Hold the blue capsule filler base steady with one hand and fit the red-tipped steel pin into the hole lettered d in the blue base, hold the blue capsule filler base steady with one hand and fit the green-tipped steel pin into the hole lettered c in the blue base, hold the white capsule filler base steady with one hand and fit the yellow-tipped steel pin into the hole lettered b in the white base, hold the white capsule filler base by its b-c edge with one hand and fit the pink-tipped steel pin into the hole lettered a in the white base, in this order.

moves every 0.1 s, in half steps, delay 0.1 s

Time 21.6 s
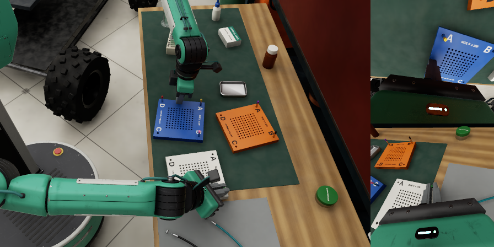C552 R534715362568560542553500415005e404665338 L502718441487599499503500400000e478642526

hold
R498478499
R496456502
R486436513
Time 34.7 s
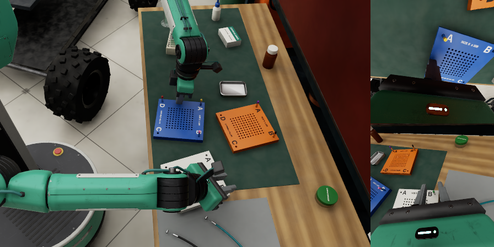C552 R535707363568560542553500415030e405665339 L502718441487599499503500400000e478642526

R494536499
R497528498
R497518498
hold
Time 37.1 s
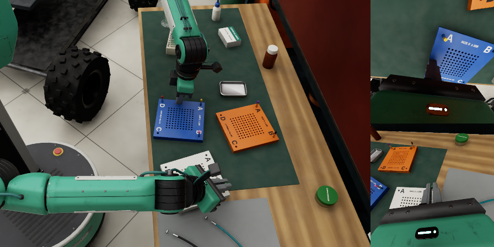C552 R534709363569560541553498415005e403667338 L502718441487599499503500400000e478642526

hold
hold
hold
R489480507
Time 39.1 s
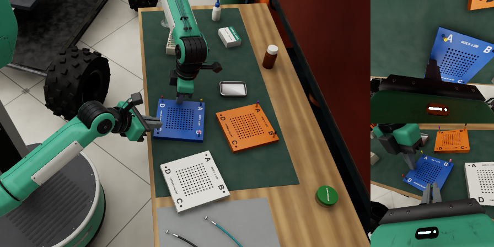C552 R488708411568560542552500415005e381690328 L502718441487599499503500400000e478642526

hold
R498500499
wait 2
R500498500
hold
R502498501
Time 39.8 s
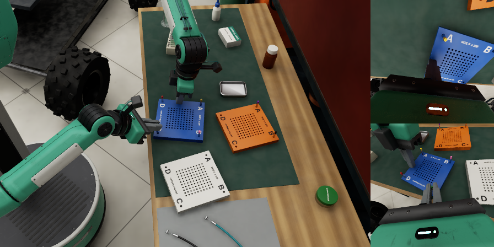C552 R488710411568560542553500415005e380692329 L502718441487599499503500400000e478642526

hold
hold
hold
R499500497503500499500
R499502497
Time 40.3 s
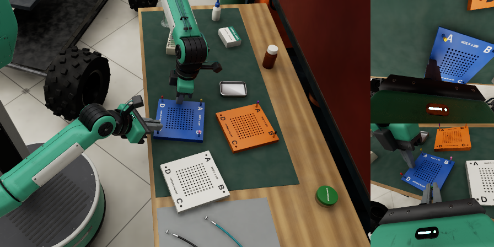C552 R488710411568560542553500415005e380691329 L502718441487599499503500400000e478642526

R498506499503500499500
R500508500
R500510500
R498510499
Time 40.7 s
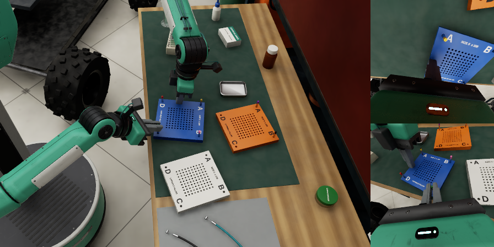C552 R488711411568559543553501415005e379692329 L502718441487599499503500400000e478642526

hold
R500504500
hold
hold
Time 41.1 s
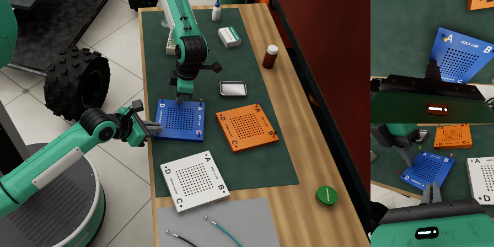C552 R488713411568560543553501415005e379693329 L502718441487599499503500400000e478642526

R500504500
R500508500
R500510500
R500514500
hold
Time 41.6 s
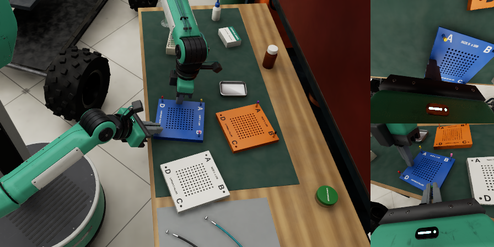C552 R488714411568559543553501415005e379693329 L502718441487599499503500400000e478642526

hold
hold
R500504500
R500500500499500502515
hold
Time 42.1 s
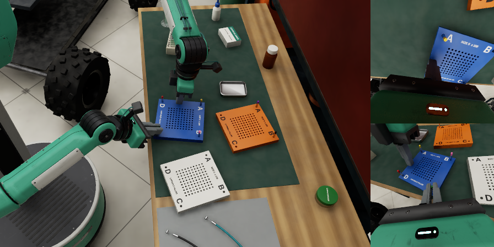C552 R488714411568559543553501415005e378693329 L502718441487599499503500400000e478643526

R500498500500500500500
hold
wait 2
R497500501500500500480
hold
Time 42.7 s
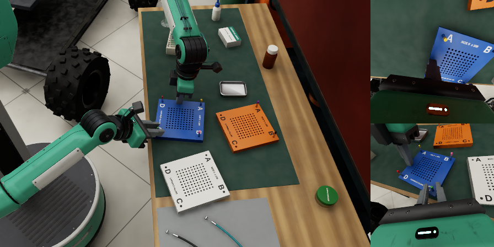C552 R488714411568559543553501415020e379693329 L502718441487599499503500400000e478642526

hold
R498498499
hold
R498502499
R498504499
R498506499
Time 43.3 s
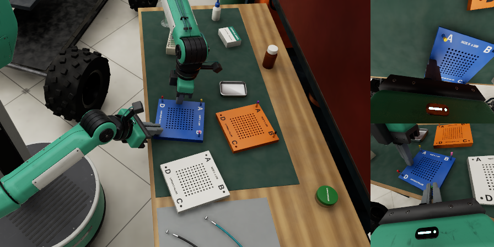C552 R488715411568559543553501415005e378693329 L502718441487599499503500400000e478642526

hold
hold
R498506499499500502525
hold
hold
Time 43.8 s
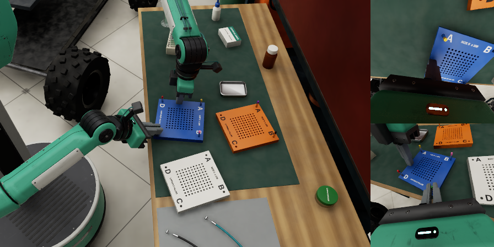C552 R488715411568559543553501415013e378694329 L502718441487599499503500400000e478642526

hold
R498486499 L497500501
R498464499 L497478501e503488499
R500446491500500500470 L512454500500500500530
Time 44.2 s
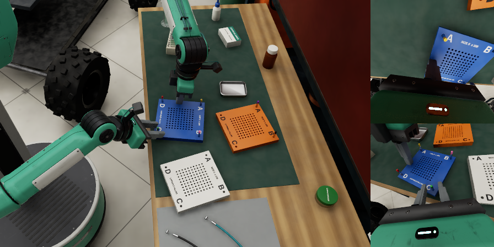C552 R488715411568560543553501415030e378693329 L502718441486599499503500400000e478642526

R502434476499500502500 L532438495500500496500
R507440451497500505500 L555446492501500494500
R515460426495500509500 L573470489501500494500
R523478407492500509500 L566494489500500496500
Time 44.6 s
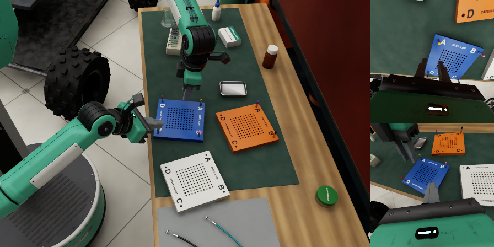C552 R489704408567561542553501415000e381687324 L508709441488599499503500400030e479640525

R525490399491498511500 L541510493500500496500
R523494398491498511500 L517512498
R521496399492500509500
R517506409494500510500 L497500501
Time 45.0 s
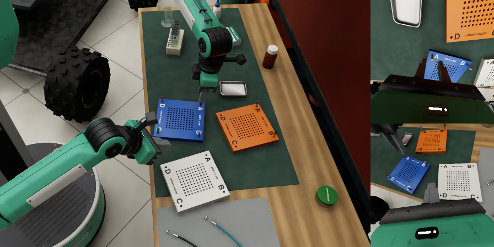C552 R495700384561569539553501415000e382677315 L520708439491600500503500400030e482641521

R517522422495500509500
R512532447495500504500
R505534475
R499524493499500502500
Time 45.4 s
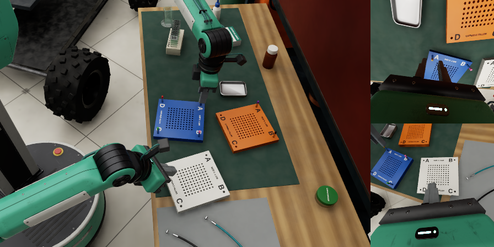C552 R499704368557574536553500415000e382673311 L520709439491600500503500400030e482641521

R496510500
hold
hold
hold
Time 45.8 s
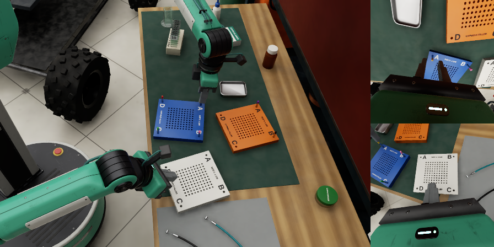C552 R499708367556575536553500415000e382674312 L520709439491600500503500400030e482641521

hold
hold
R496498500
hold
R496498500
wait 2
R498518499 L498510499
R498536499 L498524499500500500490
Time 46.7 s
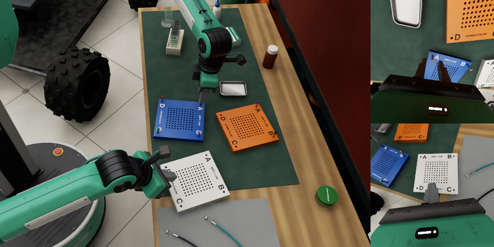C552 R499708367556575535553500415000e382674312 L520709439491600500503500400030e482641521

R498538499 L498528499
R500530500 L498524499
R498522499 L498512499
R497516501
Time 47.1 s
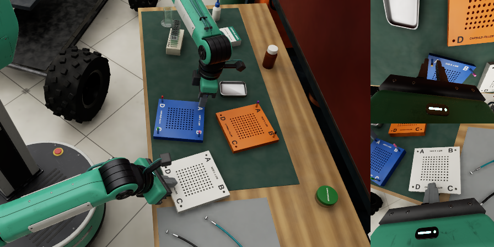C552 R500716367556575536553500415000e381677313 L520715439491600500503500400020e482643520

R497510501
R497508501
R497510501
L498500499500500500480
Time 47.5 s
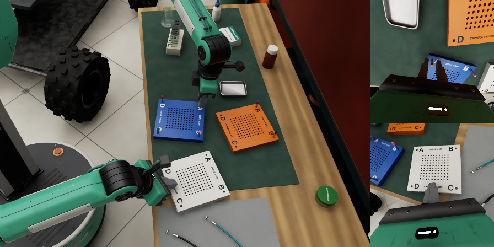C552 R500717367557574536553500415000e381678314 L520715439491600500503500400020e482643520

hold
hold
hold
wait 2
L498494499501500498500
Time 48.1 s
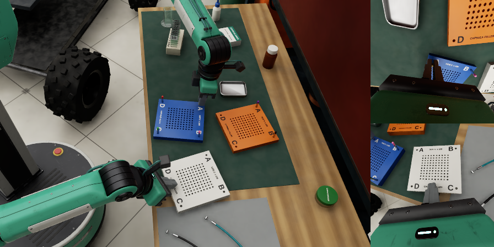C552 R500717367557574536553500415000e380678314 L520715439491600500503500400005e482643519

L498492499
L498488499501500498500
L500482500501500498500
L500478500
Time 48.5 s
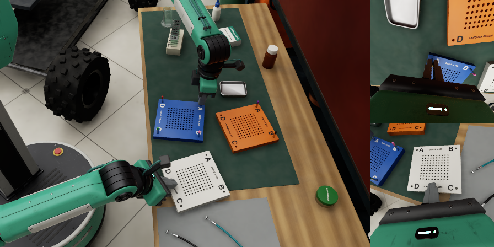C552 R500717367557574536553500415000e380678314 L520713439492600500503501400005e482643520

L497476501
L497474501
L498472499
L498482499
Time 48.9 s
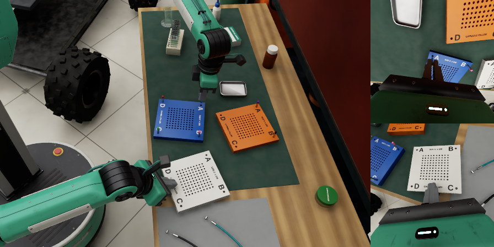C552 R500717367557574536553500415000e381678314 L520708439493600501503501400005e482642520

hold
hold
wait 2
L500482488
L504468472500498500500
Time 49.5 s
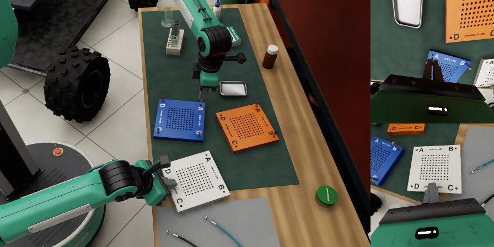C552 R500717367557574536553500415000e380678314 L520707439492600501503501400005e482641520

L509470443500496500500e527502449
L512484417500494500500
L515492400500494500500
L517498397500494500500
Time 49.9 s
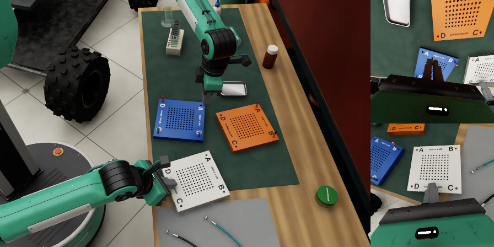C552 R500717367557574536553500415000e380678314 L522702428492600500506501400005e487642511

L518498395500492500500
L517498397499492497500
L515498396499494497500
L515498396498494499500
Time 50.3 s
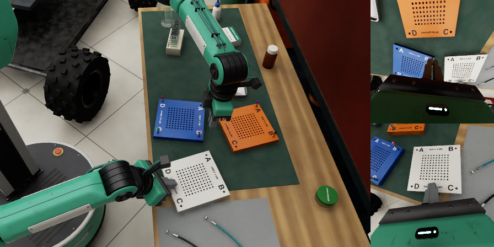C552 R500717367557574536553500415000e381678314 L526702405492600500511501401005e492646490

L517496397498494499500e509500388
L517498397500494500500e500492390
L517500397498494499500
L515504400498492499500
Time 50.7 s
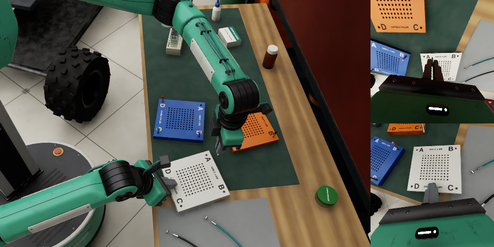C552 R500717367557574536553500415000e381678314 L530702383491600499516501401005e494646466

L512516417
L510530434499496497500
L506536465
L502532488
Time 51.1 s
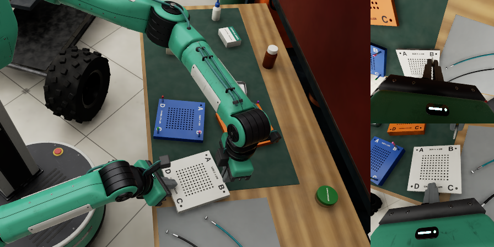C552 R500717367557574536553500415000e381678314 L534705364491600499520500402005e491646445

L502518501
L499506502
hold
hold
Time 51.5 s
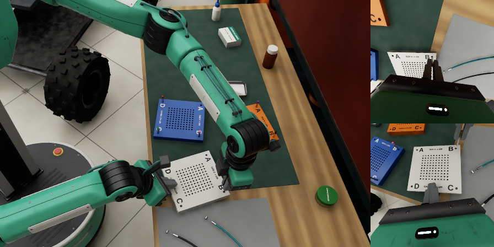C552 R500717367557574536553500415000e380678314 L534710363492600498520500402005e490648443

L496504500499500502500
L495508502
L496510500499500502500
L497508501
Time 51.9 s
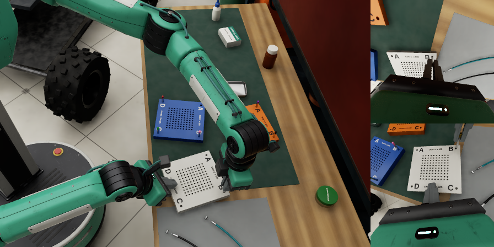C552 R500717367557574536553500415000e381678314 L534711363491600498520500402005e489649443

L497510501
L499510502
hold
hold
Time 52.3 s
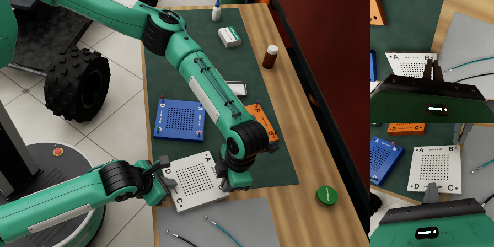C552 R500717367557574536553500415000e381678314 L534712363490600497520499402005e489650442

L499500502
L499490502
L499488502
L497490501
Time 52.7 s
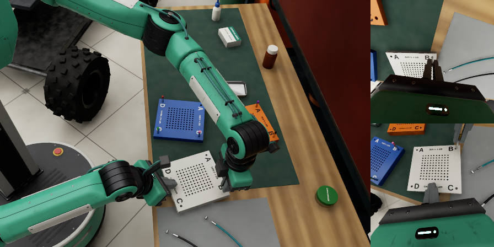C552 R500717367557574536553500415000e381678314 L534711363490600498520500402005e489649443

hold
hold
L497500501
hold
L497504501
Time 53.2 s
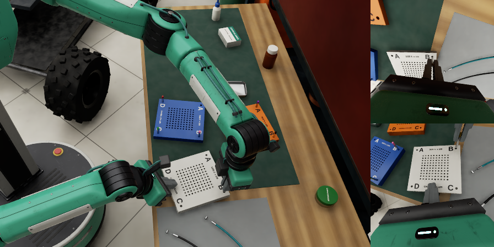C552 R500717367557574536553500415000e381678314 L534711363490600498520500402005e489649443

L498506499
L498508499
L497510501
hold
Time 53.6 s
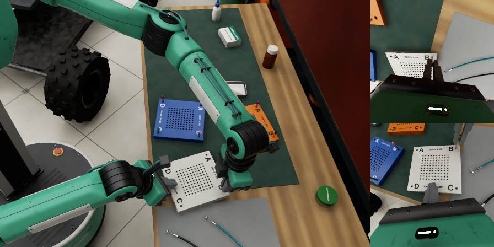C552 R500717367557574536553500415000e381678314 L534712363490600498520500402005e489650442

hold
L499496502
L499486502
hold
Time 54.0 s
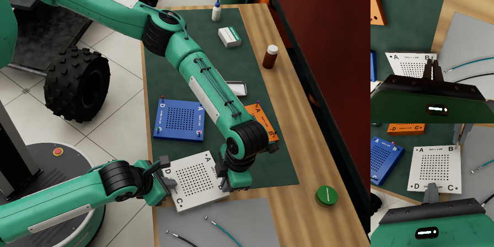C552 R500717367557574536553500415000e381678314 L534712363490600498520500402005e489650443

L497492501
hold
hold
L500500500
L502502501
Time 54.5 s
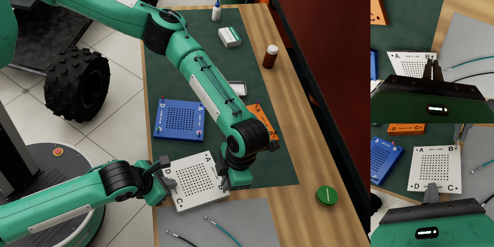C552 R500717367557574536553500415000e381678314 L534711363490600498520500402005e489649443

L499506502
L499508502
L499508502
L498508499
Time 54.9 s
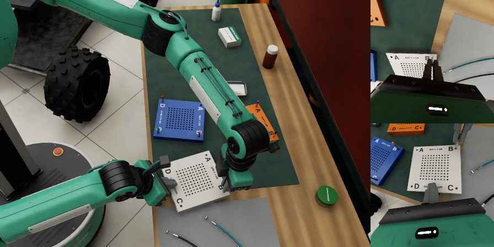C552 R500717367557574536553500415000e381678314 L534712363490600498520500402005e489650443

L498506499
hold
hold
hold
L497504501
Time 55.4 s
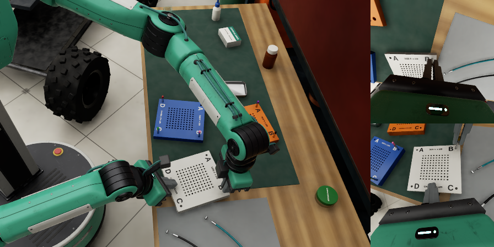C552 R500717367557574536553500415000e381678314 L534713363490599498520500402005e489650442

L497508501
L497510501
L499508502
L499510502
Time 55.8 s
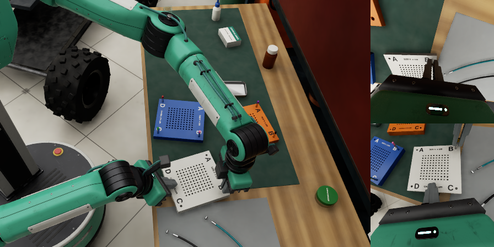C552 R500717367557574536553500415000e381678314 L534714363491600498520499402005e489651442

hold
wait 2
L499502502
L499498502500500500515
hold
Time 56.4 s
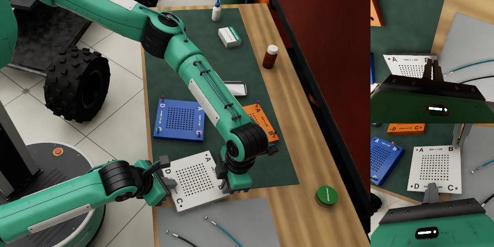C552 R500717367557574536553500415000e381678314 L534715363491600498520500402005e489651442

hold
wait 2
L497500498
L497502498500500500480
hold
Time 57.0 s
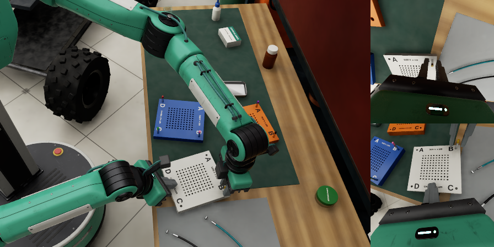C552 R500717367557574536553500415000e381678314 L534715363490600498520499402020e489651442

hold
hold
L497500501
L497502501
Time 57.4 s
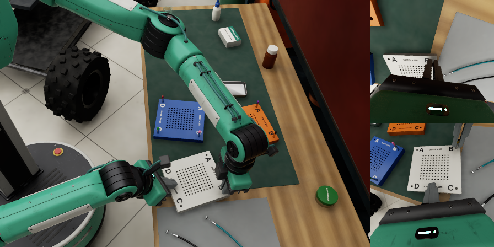C552 R500717367557574536553500415000e381678314 L534715363490600498520499402005e489651442

L497504501
L497506501
hold
hold
L497506501500500500525
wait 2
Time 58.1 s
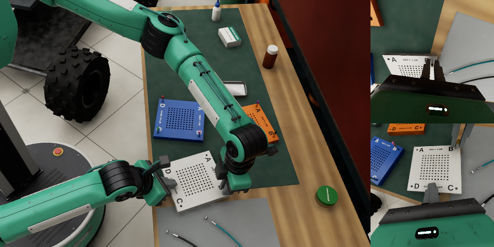C552 R500717367557574536553500415000e381678314 L534716363491600498520499402021e489651442

hold
R497498501 L497486501e500490496
R497480501 L499464502e505478498
R505456496 L496444511
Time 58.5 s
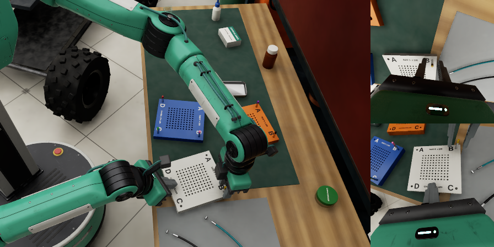C552 R500717367556575536553500415000e381678314 L534715363490600497520499402030e489651442

R519436490 L485434531501500498500
R540442482 L477442556
R563462474 L471464580
R575480465 L466482596
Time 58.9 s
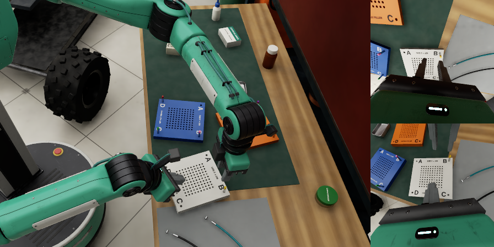C552 R506706363556575536553500415000e385672314 L531702371492600498520499402030e493646453

R572494467 L466492600
R553504472 L462496603e499498607
R528514484 L461496602e495492603
R507516492 L463504594
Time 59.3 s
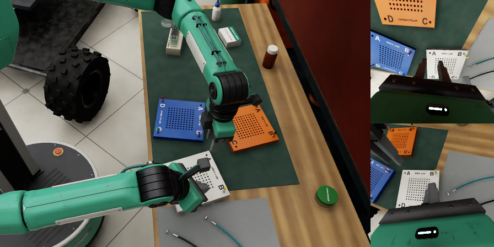C552 R520706357556575536553501415000e396665322 L524701393492600497520499402030e494647478

R498510496 L468520581
R497502498 L477530556502500501500
L488534525
L496526507
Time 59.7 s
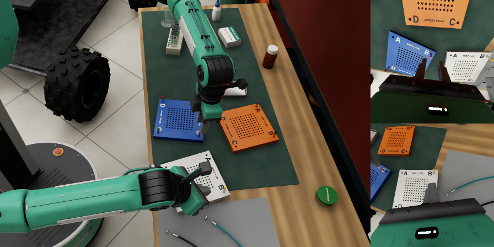C552 R521708357556575535553500415000e397666324 L519704407492600498520499402030e491647495

L497514501
R496498500501500498500
hold
hold
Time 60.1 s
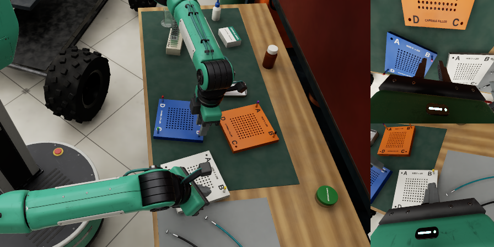C552 R521708357557574536553500415000e397666324 L518708408491600498520500402030e491648496

R498496499
R498500499 L498500499
R497516501 L496512500
R497532501 L493526501500500500490
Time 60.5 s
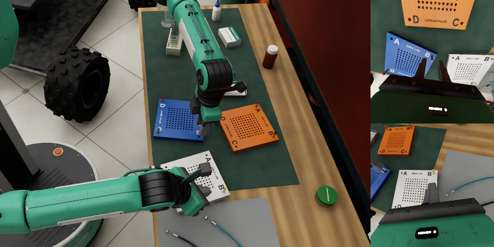C552 R521708357557574536553500415000e397666324 L519709408491600498520500402030e491648496

R497534501 L495530502
R497528501 L496526500
R497522501 L496512500
R497514501
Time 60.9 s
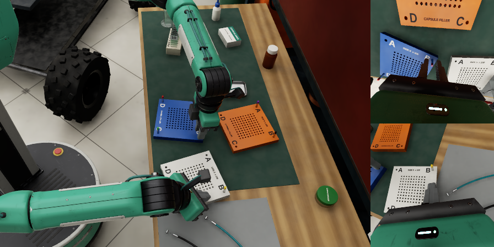C552 R521716357557574536553500415000e397668326 L518715408491600498520500402020e490650496

R496510500 L497498501
R496508500
L498498499
hold
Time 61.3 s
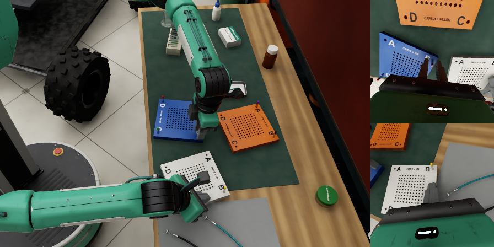C552 R521717357557574536553500415000e397669327 L518715408491600498520500402020e490651496

L498498499500500500480
hold
hold
hold
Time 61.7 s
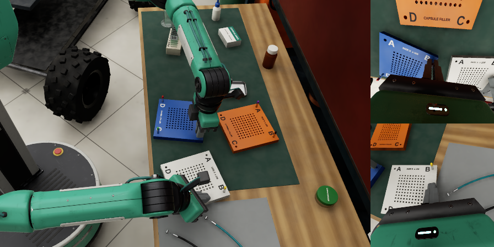C552 R521717357557574536553500415000e397669327 L518715408491600498520500402005e490651495

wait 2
L500494500
L499492502498500499500
L497488501
L497486501499500497500
